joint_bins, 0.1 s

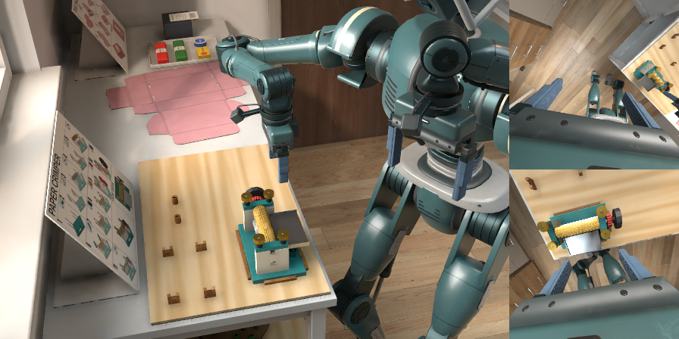R joints 66 60 -62 135 -93 103 102, 316 -217 229, -1 1 -100, -50 -87 0, 87. L joints 138 44 -107 96 -55 104 -129, 405 217 478, 0 0 -100, 0 -100 0, 110. Torso joints 415. Base. Camera 1103 657 1065, -51 -63 -58, -75 66 -4

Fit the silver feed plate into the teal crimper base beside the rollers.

done
